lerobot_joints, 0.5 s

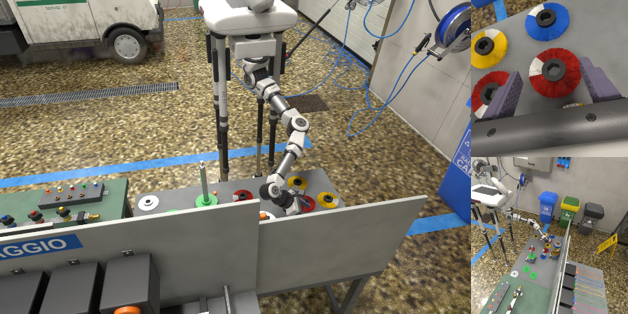R joints -26 70 94 67 -29 -107 62, 874 73 88, 16 77 -62, 98 -21 -1, 72. Torso joints 668. Base. Camera 1588 -380 1079, -75 15 -65, 21 98 -2
{"j1.pos": -26.1, "j2.pos": 70.5, "j3.pos": 93.9, "j4.pos": 67.1, "j5.pos": -29.2, "j6.pos": -106.6, "j7.pos": 61.6, "grip.pos": 66, "t1.pos": 667.8, "forward.pos": 0.0, "left.pos": 0.0, "turn_left.pos": 0.0}

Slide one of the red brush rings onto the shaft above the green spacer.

{"j1.pos": -24.0, "j2.pos": 69.8, "j3.pos": 93.0, "j4.pos": 61.8, "j5.pos": -29.3, "j6.pos": -106.6, "j7.pos": 60.2, "grip.pos": 66, "t1.pos": 667.8, "forward.pos": 0.0, "left.pos": 0.1, "turn_left.pos": 0.0}
